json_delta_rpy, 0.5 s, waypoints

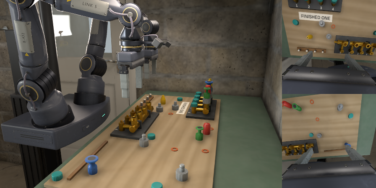R 434 -198 247, 0 0 -100, 0 -100 0, 110. L 358 241 207, 0 0 -100, 0 -100 0, 109. Base. Camera 715 -909 447, -32 91 -27, 94 33 -3

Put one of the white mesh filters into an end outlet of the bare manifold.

{"right": {"position": {"x": 35.5, "y": -87.8, "z": -51.5}, "rotation": {"roll": 0.0, "pitch": -0.2, "yaw": 0.5}}, "left": {"position": {"x": -62.6, "y": 39.4, "z": -117.5}, "rotation": {"roll": 0.0, "pitch": -0.2, "yaw": 0.5}, "grip": 0.31}, "base": {"forward": -0.2, "left": 0.1, "turn_left": 0.0}}
